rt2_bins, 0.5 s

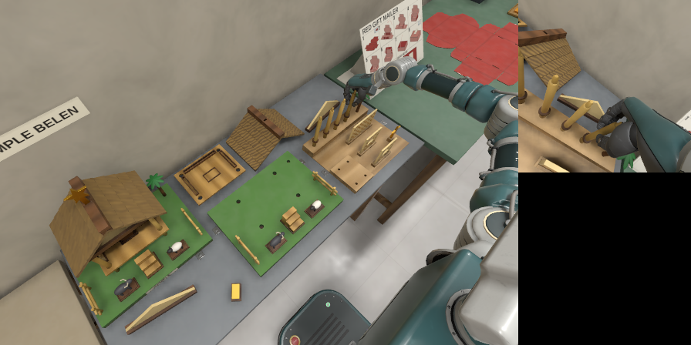R 558 -547 131, 0 0 -100, 100 0 0, 6, tips 15 36 124, 23 57 125, 6 57 125, -10 41 57, -21 39 54. Base. Camera 213 198 897, 39 -33 -86, -67 -74 -2

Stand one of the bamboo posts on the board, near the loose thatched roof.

0 128 129 158 128 128 128 255 128 128 128 128 128 128 128 128 128 128 128 128 128 128 128 128 128 128
